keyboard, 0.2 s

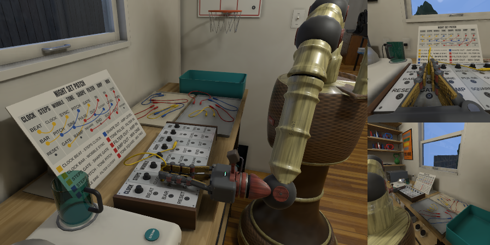R -45 393 532, -97 -2 23, 23 -3 97, 8. Base. Camera 1318, 0 42 91, 100 0 0

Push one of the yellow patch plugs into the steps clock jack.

> r1 z15
